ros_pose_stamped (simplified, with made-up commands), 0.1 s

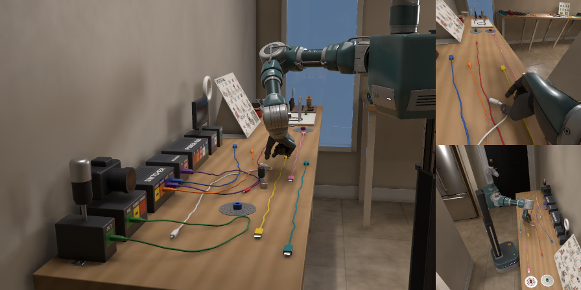R 348 -286 53, 29 -43 -85, -83 -55 0, 8, tips 15 30 124, 16 63 126, 7 44 74, -10 40 66, -21 40 59. Base. Camera 708 1235 454, -11 -97 -23, -99 12 -2
pose: {position: {x: 0.3478, y: -0.2859, z: 0.0529}, orientation: {x: 0.848, y: -0.455, z: 0.239, w: 0.125}}
gripper: {position: 0.0081}
thumb: {thumb_x: 0.0150, thumb_y: 0.0302, thumb_z: 0.1244}
index: {index_x: 0.0156, index_y: 0.0628, index_z: 0.1255}
middle: {middle_x: 0.0066, middle_y: 0.0438, middle_z: 0.0742}
ring: {ring_x: -0.0099, ring_y: 0.0401, ring_z: 0.0660}
little: {little_x: -0.0211, little_y: 0.0395, little_z: 0.0592}
base: {forward: 0.0000, left: 0.0000, turn_left: 0.000}

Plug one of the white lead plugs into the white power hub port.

pose: {position: {x: 0.3484, y: -0.2879, z: 0.0514}, orientation: {x: 0.849, y: -0.454, z: 0.239, w: 0.125}}
gripper: {position: 0.0076}
thumb: {thumb_x: 0.0157, thumb_y: 0.0308, thumb_z: 0.1242}
index: {index_x: 0.0157, index_y: 0.0628, index_z: 0.1253}
middle: {middle_x: 0.0066, middle_y: 0.0439, middle_z: 0.0743}
ring: {ring_x: -0.0099, ring_y: 0.0401, ring_z: 0.0655}
little: {little_x: -0.0209, little_y: 0.0396, little_z: 0.0593}
